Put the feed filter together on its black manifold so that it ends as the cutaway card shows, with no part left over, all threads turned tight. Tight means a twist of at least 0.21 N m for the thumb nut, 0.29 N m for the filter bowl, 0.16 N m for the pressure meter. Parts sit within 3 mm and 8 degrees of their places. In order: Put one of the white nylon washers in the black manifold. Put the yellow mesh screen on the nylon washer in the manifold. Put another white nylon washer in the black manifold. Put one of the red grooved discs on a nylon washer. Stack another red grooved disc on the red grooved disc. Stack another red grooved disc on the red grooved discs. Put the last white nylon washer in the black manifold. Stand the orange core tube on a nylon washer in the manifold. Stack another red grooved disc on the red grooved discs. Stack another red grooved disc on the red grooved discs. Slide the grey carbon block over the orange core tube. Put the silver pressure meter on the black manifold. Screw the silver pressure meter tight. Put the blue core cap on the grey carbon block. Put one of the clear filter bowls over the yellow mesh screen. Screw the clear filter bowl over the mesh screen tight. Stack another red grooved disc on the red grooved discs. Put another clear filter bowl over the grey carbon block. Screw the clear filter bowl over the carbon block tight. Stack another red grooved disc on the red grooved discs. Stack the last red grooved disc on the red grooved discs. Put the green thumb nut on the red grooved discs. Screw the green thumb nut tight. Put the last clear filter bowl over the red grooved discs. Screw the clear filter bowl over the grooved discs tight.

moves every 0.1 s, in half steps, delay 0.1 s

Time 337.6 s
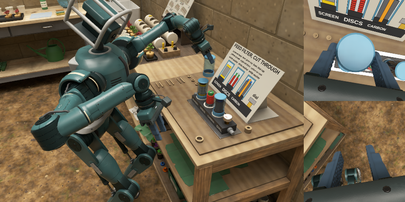C534 R500650421532594487464500407039e421614387 L566639538547587515529501404056e525604602

L503532418
L501536453
L502526482498502499500
hold
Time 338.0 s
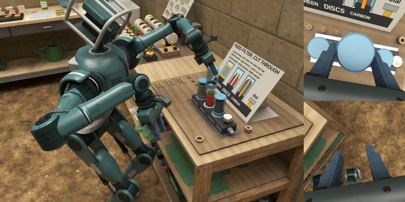C534 R500650421532594487464500407039e421614387 L566646526548587515529500404056e529603592

hold
hold
L498514499
L496530500499500502500
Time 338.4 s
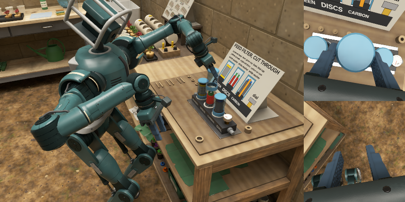C534 R500650421532594487464500407039e421614387 L566646526548587514529500404056e529604592

L497538501
L500536500
L500546500
L498554499
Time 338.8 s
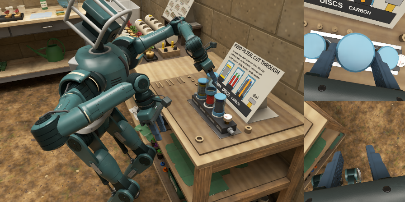C534 R500650421532594488464500407039e421614387 L566655526547587514529500404056e530608593

L500556500
L500550500
L500530500
L500510500
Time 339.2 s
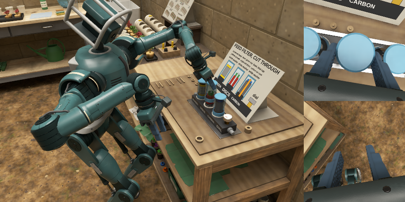C534 R500650421532594487464500407039e421614387 L566665526547587514529500404056e531612593

hold
hold
hold
L500502500
L500506500
